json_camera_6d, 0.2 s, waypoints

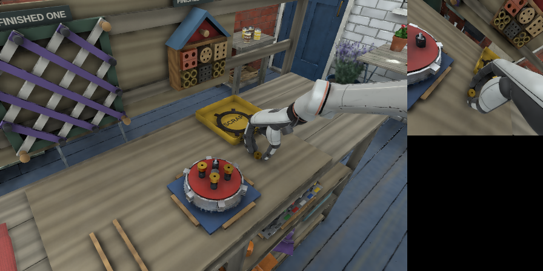R 189 53 845, -3 78 62, -64 -49 59, 31, tips 21 41 177, 34 92 178, 9 92 178, -14 57 94, -30 56 84. Base. Camera 614, 3 -78 -63
{"arm": {"position": [0.189, 0.053, 0.845], "rotation": [-0.765, 0.382, -0.518, -0.643, -0.491, 0.588], "gripper": 0.031, "thumb": [0.021, 0.041, 0.177], "index": [0.034, 0.092, 0.178], "middle": [0.009, 0.092, 0.178], "ring": [-0.014, 0.057, 0.094], "little": [-0.030, 0.056, 0.084]}, "base": [0.000, 0.000, 0.000]}

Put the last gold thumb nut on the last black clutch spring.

{"arm": {"position": [0.189, 0.059, 0.850], "rotation": [-0.766, 0.382, -0.517, -0.643, -0.492, 0.587], "gripper": 0.031, "thumb": [0.021, 0.040, 0.177], "index": [0.034, 0.092, 0.178], "middle": [0.009, 0.093, 0.178], "ring": [-0.014, 0.057, 0.094], "little": [-0.031, 0.056, 0.084]}, "base": [0.000, 0.000, 0.000]}
